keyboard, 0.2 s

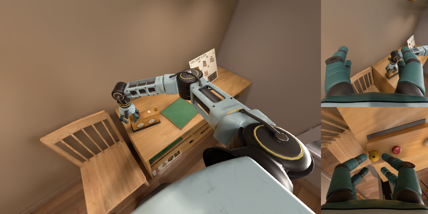R -180 542 380, 0 100 1, 99 0 17, 30, tips 18 -23 131, 19 23 131, -19 23 131, -19 -23 131. L -375 112 132, 7 14 99, 100 1 -7, 112, tips 19 66 131, 19 -66 131, -19 -66 131, -19 66 131. Base. Head -33 48. Camera 673, 0 75 66, 100 0 0

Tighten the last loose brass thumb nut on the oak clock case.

R> f1 x1
